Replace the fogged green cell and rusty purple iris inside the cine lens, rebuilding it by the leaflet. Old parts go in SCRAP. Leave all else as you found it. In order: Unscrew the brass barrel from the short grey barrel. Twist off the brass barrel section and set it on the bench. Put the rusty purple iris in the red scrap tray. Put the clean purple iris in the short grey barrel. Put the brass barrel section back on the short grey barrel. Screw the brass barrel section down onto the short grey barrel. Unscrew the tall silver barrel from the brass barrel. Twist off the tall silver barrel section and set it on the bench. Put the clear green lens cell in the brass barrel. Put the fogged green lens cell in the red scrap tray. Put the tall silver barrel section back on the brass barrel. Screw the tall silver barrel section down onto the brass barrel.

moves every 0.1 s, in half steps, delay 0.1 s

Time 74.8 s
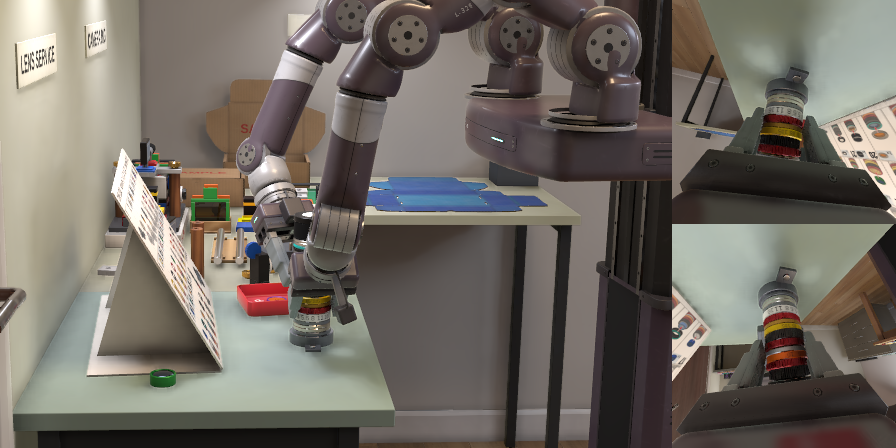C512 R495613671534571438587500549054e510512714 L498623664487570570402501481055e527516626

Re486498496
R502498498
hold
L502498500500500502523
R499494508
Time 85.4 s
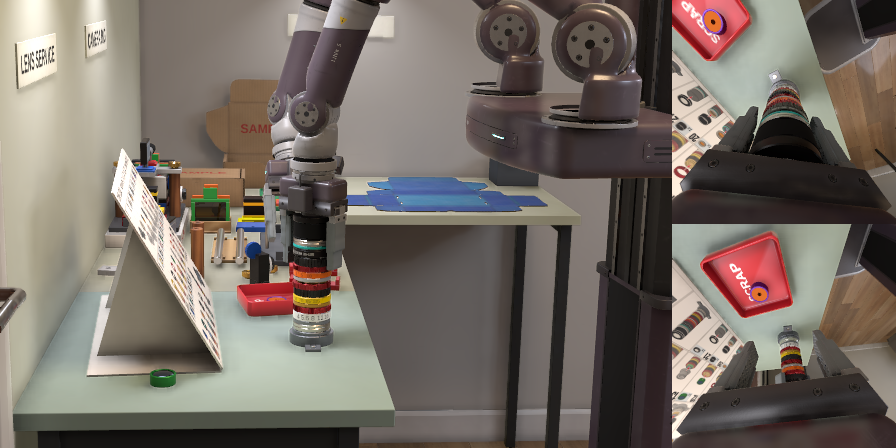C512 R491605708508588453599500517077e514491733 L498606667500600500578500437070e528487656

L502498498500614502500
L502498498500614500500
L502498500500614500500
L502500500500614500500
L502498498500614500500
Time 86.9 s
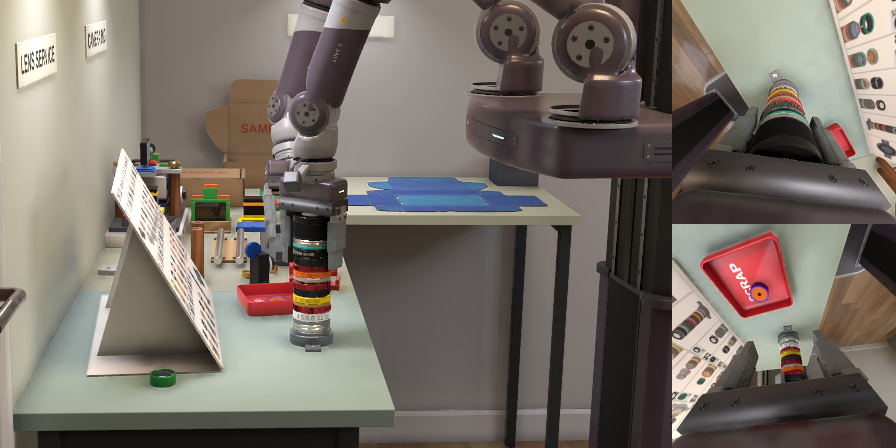C512 R491605708508588453599500517077e514491733 L498606667501600500420500559070e529487656

L502498498500614502500
L502498498500612500500
L502498500500600500500
L502498498500580500500
L502498498500548502500
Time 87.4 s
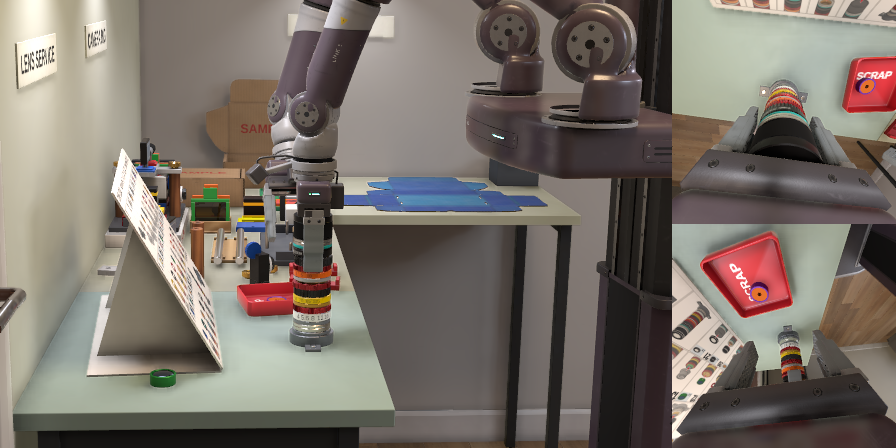C512 R491605708508588453599500517077e514491733 L498606667500600500503500600070e529487656

hold
hold
hold
L502498498500500500460
L502498498500500500460
L502498498500500500460
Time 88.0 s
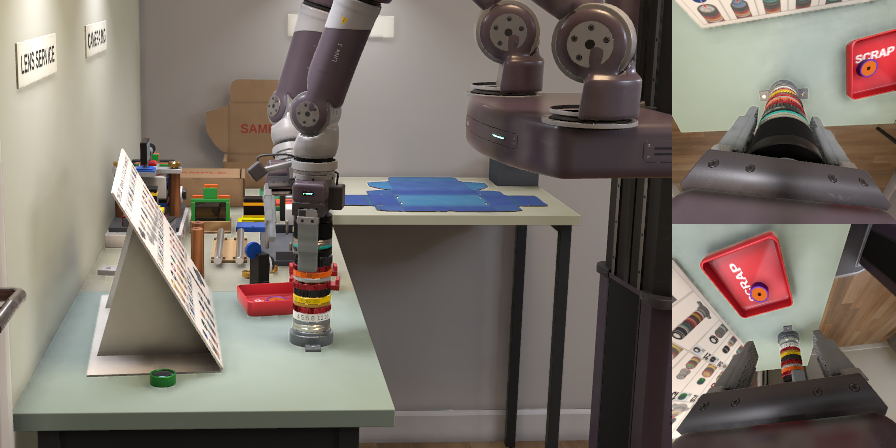C512 R491605708508588453599500517077e514491733 L498606667500600500517500599067e529487656

L502498498500500500490
L502500498500482500490
L502500498502454500490
L502498498502424500500
L502498500500402498500
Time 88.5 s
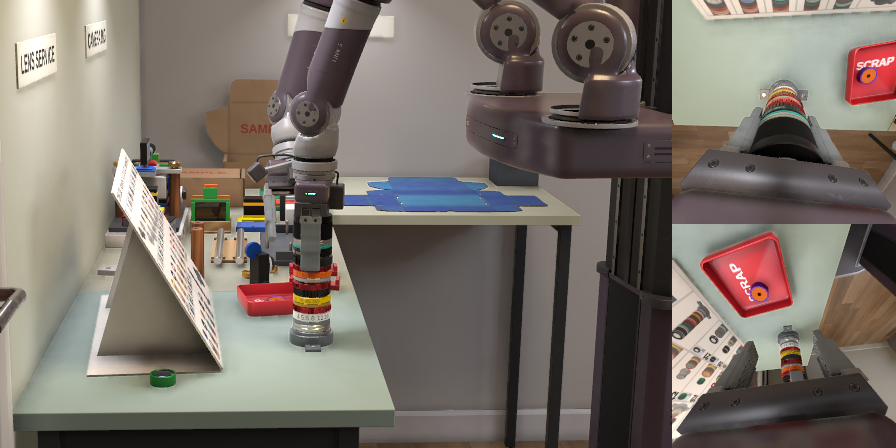C512 R491605708508588453599500517077e514491733 L498606667500600500502500600059e529487656

L502498500500390498500
L502498498502386500500
L502498498502384500500
L502498500502386500500
L502498500502386500500
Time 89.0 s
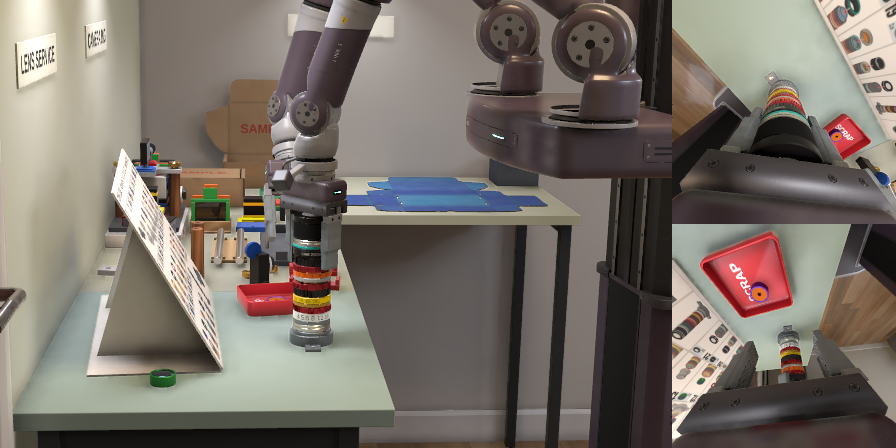C512 R491605708508588453599500517077e514491733 L498606667500600500419500559059e529487656

L502498500502386500500
L502498500502386500500
L502498500502386500500
L502498500502384500500
L502498500502384500500
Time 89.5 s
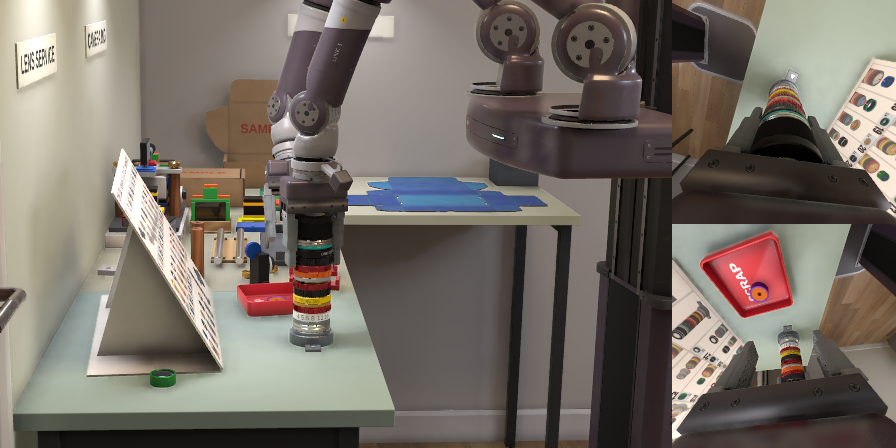C512 R491605708508588453599500517077e514491733 L498606667500600499408500461059e529487656

L502498500502386500500
L502498500502386500500
L500498500502386500500
L500498500502386502500
L502498500502386502500
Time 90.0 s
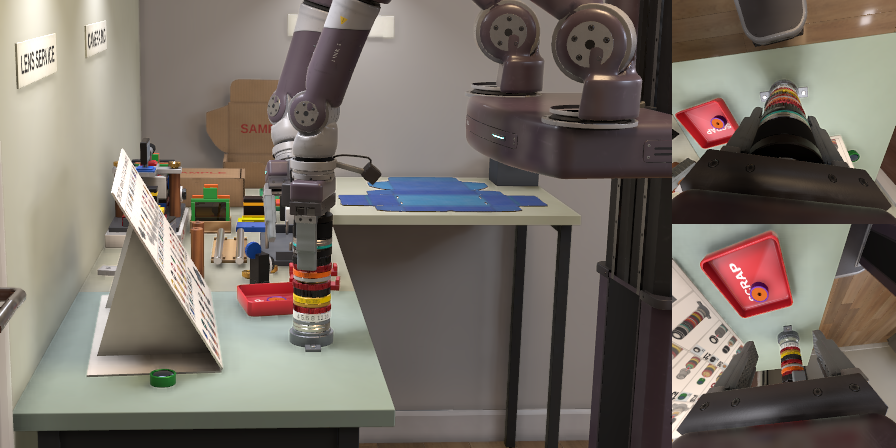C512 R491605708508588453599500517077e514491733 L498606667501600500487500401059e529487656

L502498500502386502500
L500498498502386500500
L500498500502386500500
L502498500500386502500
L502498498500386502500
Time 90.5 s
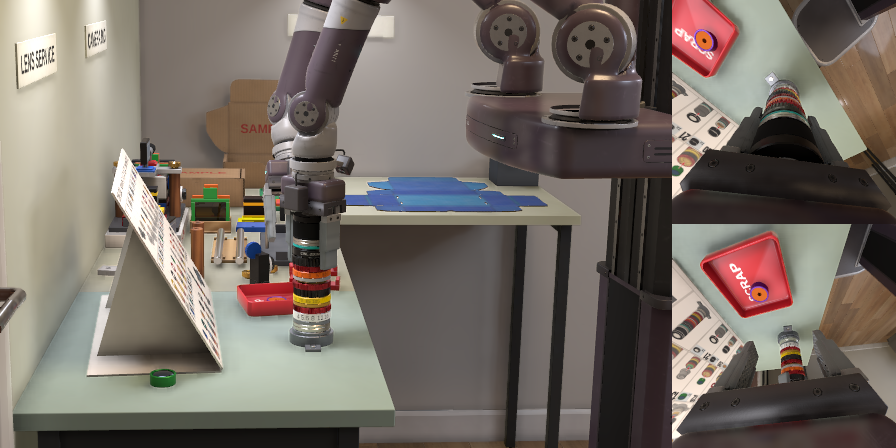C512 R491605708508588453599500517077e514491733 L498606667501600500578499438059e529487656

L502498498502386500500
L502498498502386500500
L502498498500386500500
L502498500500386500500
L502498500500394500500
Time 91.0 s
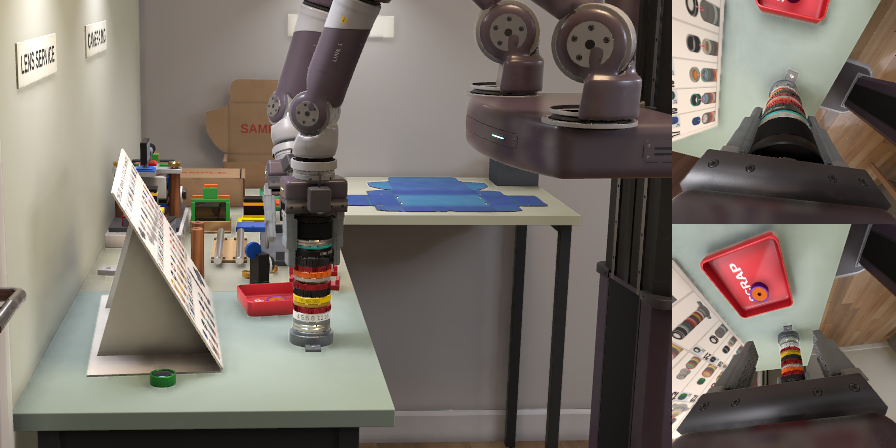C512 R491605708508588453599500517077e514491733 L498606667500600500594500535059e529487656

L502498498500408500500
L502496498500434500500
L502492498500468500500
L502488498
hold
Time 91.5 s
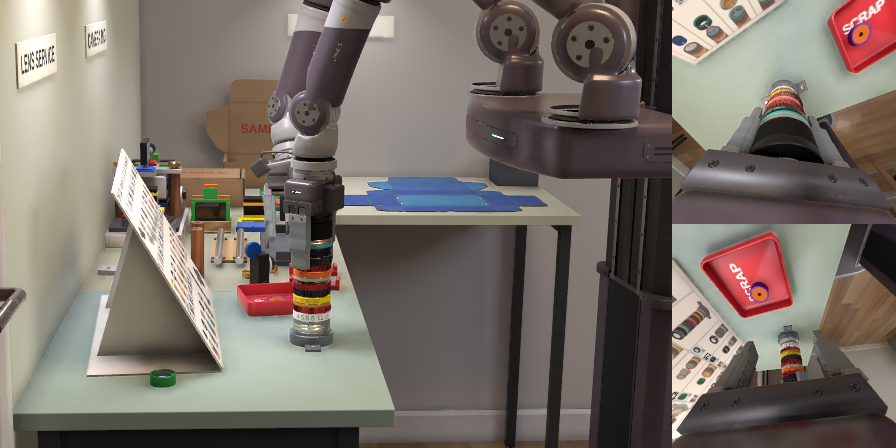C512 R491605708508588453599500517077e514491733 L498606667500600500550500587059e529487656

hold
hold
L502490500
L502480498
L502472498500506500500
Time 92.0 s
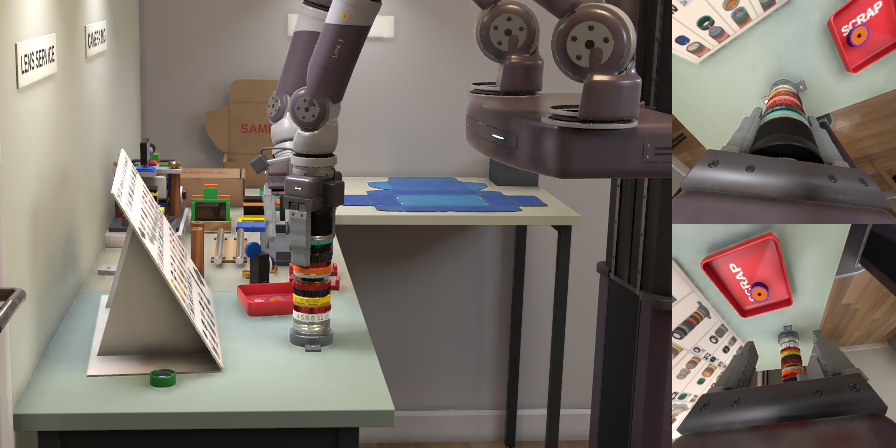C512 R491605708508588453599500517077e514491733 L498604667500600500550500587059e530486656

L503468496500510500500
L504478488500514500500
L506490475500514500500
L510498451500522500500
L509496431500530500500
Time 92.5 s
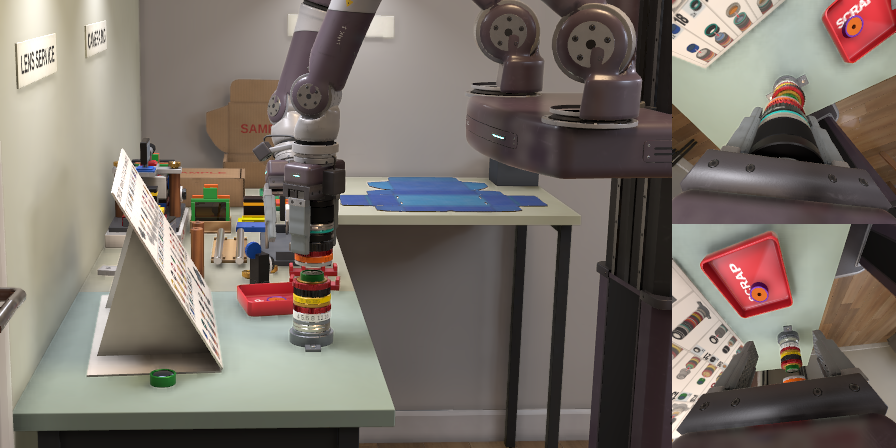C512 R491605708508588452599500517077e514491733 L498599663500600500559500581059e531481654

L511496419500536500500
L513498417500538500500
L515502421498538502500
L512508427498538502500
L509522443498538500500
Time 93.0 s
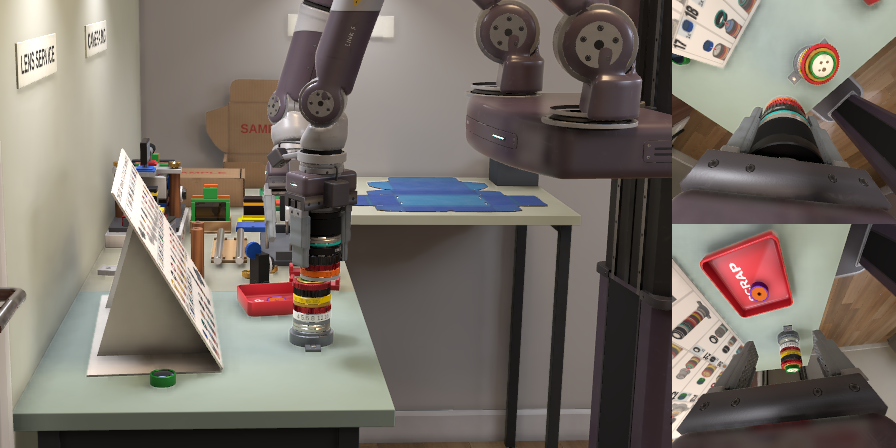C512 R491605708508588453599500517077e514491733 L501600643500600501582500558059e531479642

L509540459500538500500
L505560479500538500500
L503572492500538502500
Re500502500 L502578498498538502500e463568502
L502576500500536502500
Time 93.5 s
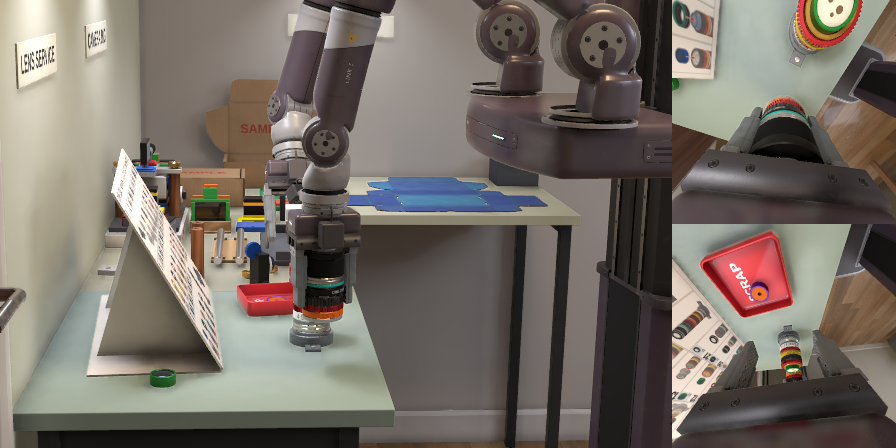C512 R491605708508588453599500517077e514491733 L502615636500600501596500526059e526489636

L502570502500532500500
R504500499 L502562500500524500500
L502544500500514502500
L502524500
L502508500
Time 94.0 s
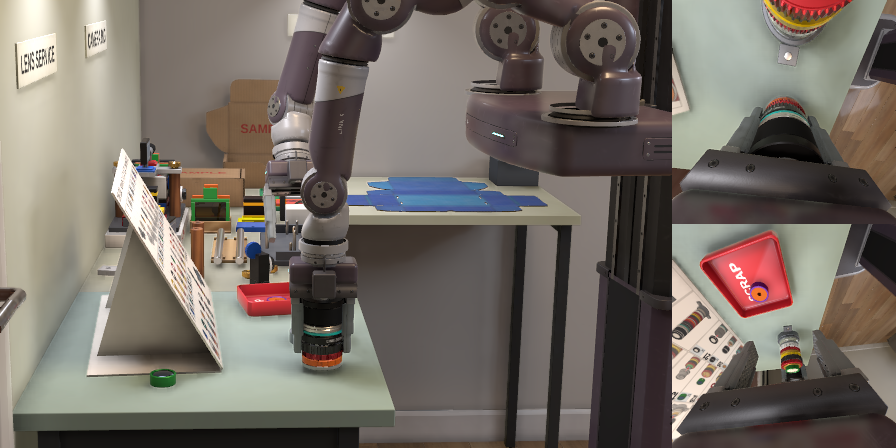C512 R491606708508588453599500517077e514491733 L502631636500600500600500505059e520505636

hold
hold
L502500500500500500515
hold
L502488500500506500500
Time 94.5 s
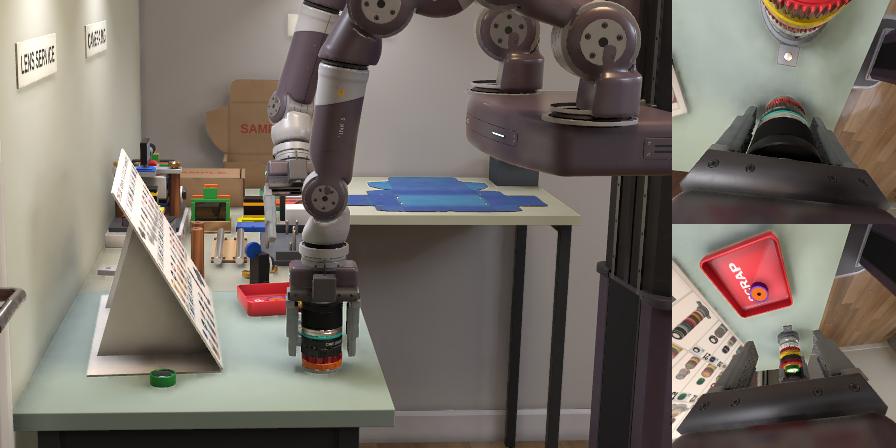C512 R491605708508588453599500517077e514491733 L502632636500600500600500505074e520506636

L502474498500512500500
L502452498500522500500
R502498498500500500476 L502436498500530500500
R504496488504500501500 L502424500500536500500
R506496475510498502500 L502424500500538500500
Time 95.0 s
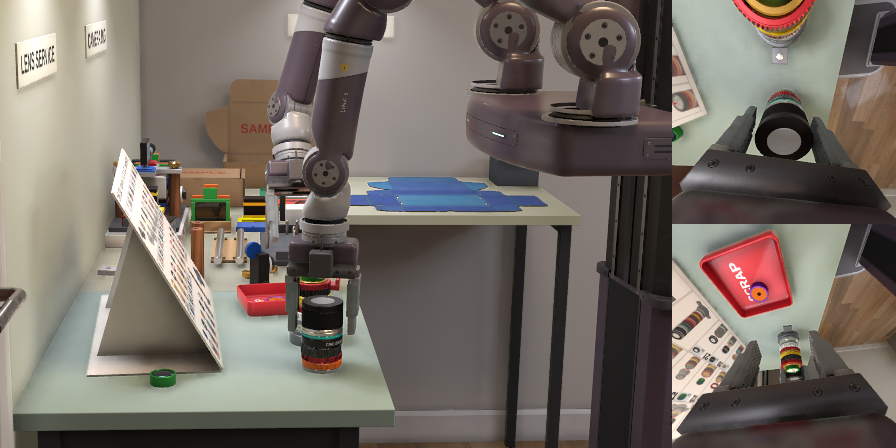C512 R491605708508588453599500517055e514491733 L502621636500600500599500487074e522498636

R512492451518498503500 L501428496500540500500
R515490432524496504500 L495440491498538500500
R517488418528494504500 L487464482496538501500
R518488414529494507500 L478486476493538503500
R516486413531494507500 L472498473493538503500
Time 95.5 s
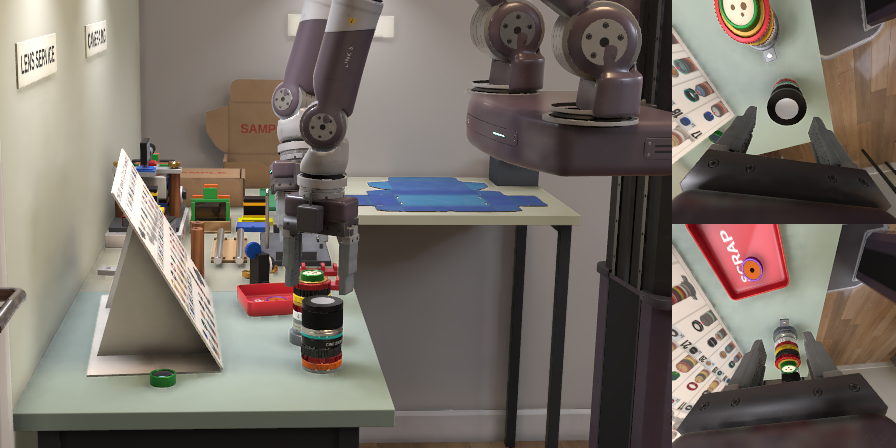C512 R494604692506595471598500520053e517486717 L500607634499600499589501454074e527484635

R516486413531494507500 L470502471493536505500
R517488418529494507500 L470502471493536505500
R516488426525496506500 L470500473493536507500
R511490445519498505500 L472500473493538507500
R505492466512498504500 L472500475493538507500
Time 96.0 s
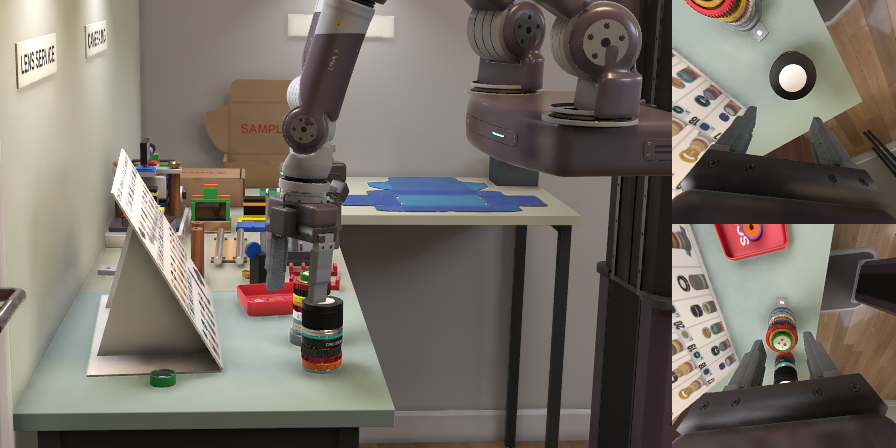C512 R497601670501600496597500525053e522480691 L492608626493600494568500427074e525486632

R504496486506500501500 L469502477495536507500
R502498498502500500500 L469502477495536507500
L468500475495536507500
R502498502 L470500475496538510500
L470500475496538510500
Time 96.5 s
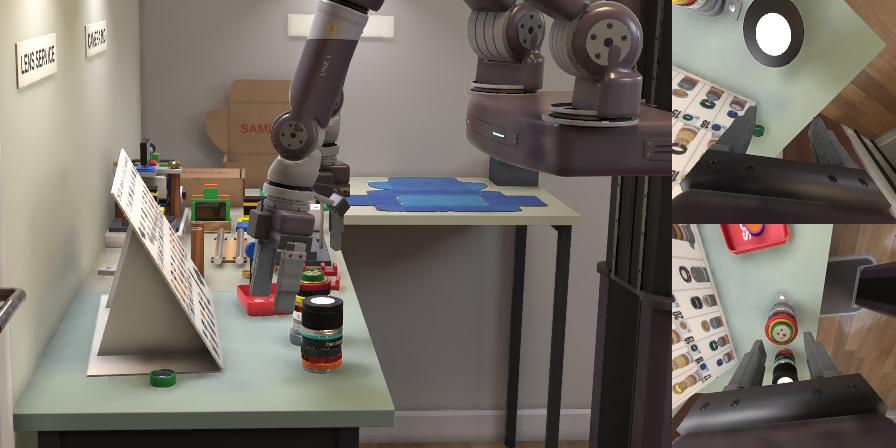C512 R497600667500600500597500526053e524481687 L483608620485599494540500408074e523489628

L472500475496536510500
L470500475497536508500
L469502477498538510479
L468506483498538510500
L469508489498538510500
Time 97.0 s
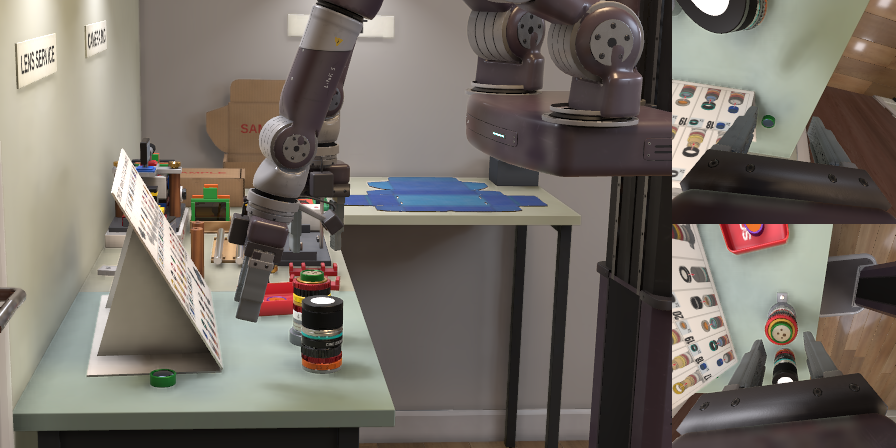C512 R497600667500600500597500526053e524481687 L475609613476597499507501400056e522492621

L466512495500538510500
L465518501500538510500
L465522504500538512500
L465522506502538512500
L465520506504538511500
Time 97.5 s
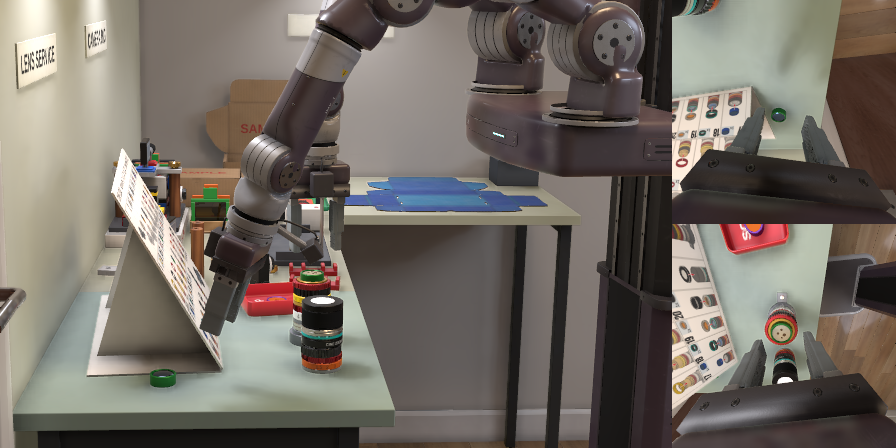C512 R498600667500600500597500526053e524481687 L465614612468594509474500404053e523502617

L466522507504538511500
L466524507504538511500
L466524509505536509500
L466522509505536509500
L468520507505534509500
